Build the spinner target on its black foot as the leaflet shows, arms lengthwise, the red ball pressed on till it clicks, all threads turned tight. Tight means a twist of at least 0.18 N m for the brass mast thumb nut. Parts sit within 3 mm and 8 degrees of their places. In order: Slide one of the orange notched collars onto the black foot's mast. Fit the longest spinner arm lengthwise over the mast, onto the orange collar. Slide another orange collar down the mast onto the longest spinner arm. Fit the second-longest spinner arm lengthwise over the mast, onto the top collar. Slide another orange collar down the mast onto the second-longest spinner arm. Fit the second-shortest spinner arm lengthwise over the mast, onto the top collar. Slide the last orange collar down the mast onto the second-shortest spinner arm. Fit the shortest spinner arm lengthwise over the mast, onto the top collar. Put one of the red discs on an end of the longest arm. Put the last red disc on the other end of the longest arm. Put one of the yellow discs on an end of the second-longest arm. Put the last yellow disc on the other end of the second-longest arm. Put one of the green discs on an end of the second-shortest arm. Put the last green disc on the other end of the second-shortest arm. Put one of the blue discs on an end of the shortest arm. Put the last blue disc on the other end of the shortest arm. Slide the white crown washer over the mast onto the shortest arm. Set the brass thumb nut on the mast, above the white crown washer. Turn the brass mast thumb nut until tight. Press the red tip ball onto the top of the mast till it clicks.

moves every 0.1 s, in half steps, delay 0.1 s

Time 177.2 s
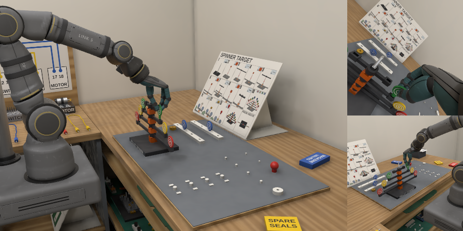C517 R491580540505600504595494530000t512534604i520545605m506546605e400509491

R502512498
R502512498
R502508500500498500500
R502508500
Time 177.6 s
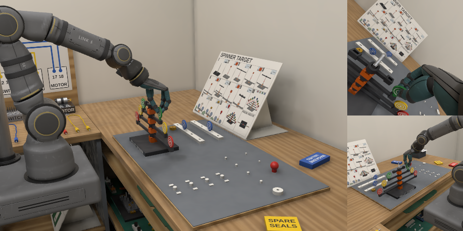C517 R491582540506600504595494529000t512534604i520545605m506546605e400509492

R502508500500496500500
hold
hold
hold
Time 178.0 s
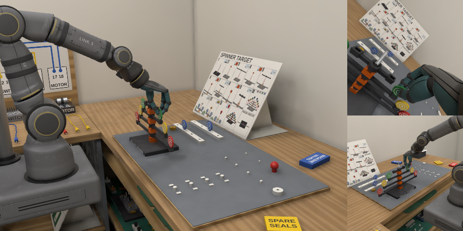C517 R491583540506600504595493531000t512534604i520545605m506546605e400509492

Rt501509497i499495498m499495498
Rt500503499i500498499m500498499
Rt500499500i500501500m500501500
Rt500499500i500501500
Rt500498500i500502500m500502500
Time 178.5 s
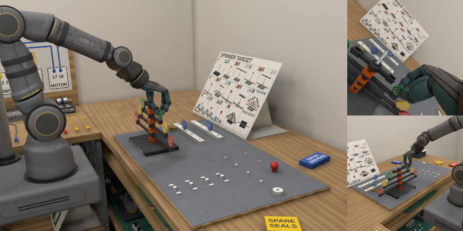C517 R491583540506600504595493531002t512532604i520546605m506547605e400509492

Rt500498500i500502500m500503500
Rt500495500i500506500m500505500
hold
hold
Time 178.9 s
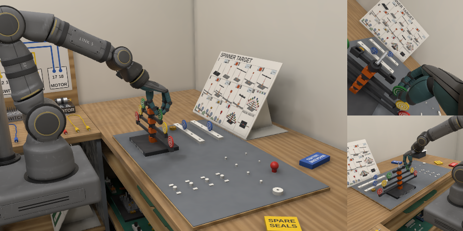C517 R491583540506600504595493531009t512529604i520550605m506551605e400509492

Rt501498500
R502496500
R502482500m499500500
R504464502
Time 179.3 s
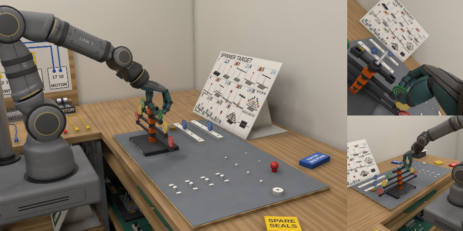C517 R491583540506600504595493531014t513526604i520552605m506553605e400509492

R509448515
R517444536500498502500
R530466565
R542498588498496504500
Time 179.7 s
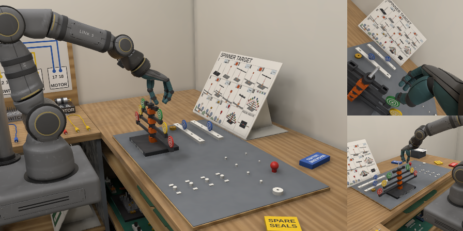C517 R492574544505600504595494532014t513526604i520552605m505553605e400509491

R547530599498494504500
R546548601498494504500
R543560599500494502500
R543564597500494502500
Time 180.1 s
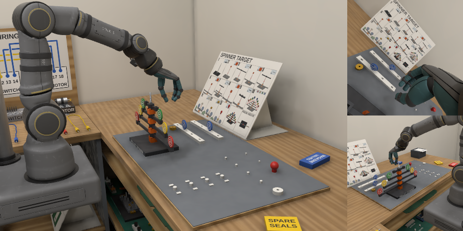C517 R500579561502600502594497534014t513526604i520552605m505553605e416508501

R541566594500494502500
R541568592500494502500
R540566588500494502500
R536562580
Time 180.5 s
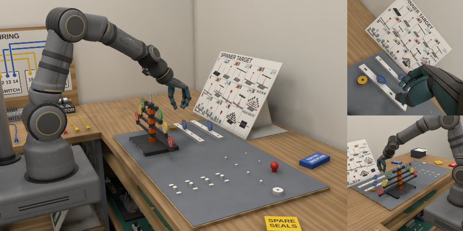C517 R508591579500600501593499538014t513526604i520552605m505553605e433512512

R526552559500496500500
R517542536
R509526515
hold
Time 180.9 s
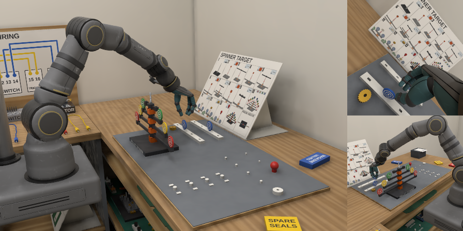C517 R512600589500600500592500540014t513526604i520552605m505553605e443519521

hold
hold
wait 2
R496514502
R492530503
